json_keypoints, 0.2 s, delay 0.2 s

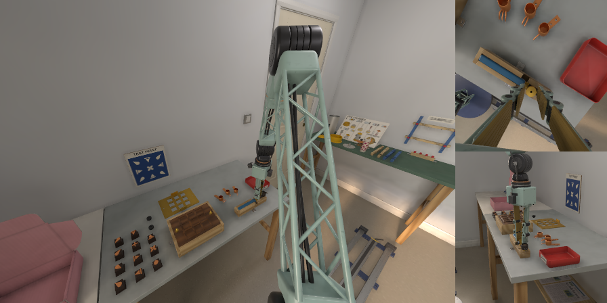R 563 -407 83, 0 0 -100, 43 -90 0, 33. Camera 56 161 801, 74 -48 -48, -54 -84 0
{"arm": {"points": [563.4, -406.8, 202.7, 551.9, -383.0, 82.7, 574.6, -430.5, 82.7]}}

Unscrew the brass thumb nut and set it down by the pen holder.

{"arm": {"points": [563.5, -406.8, 202.6, 566.0, -385.8, 82.6, 560.7, -427.3, 82.6]}}
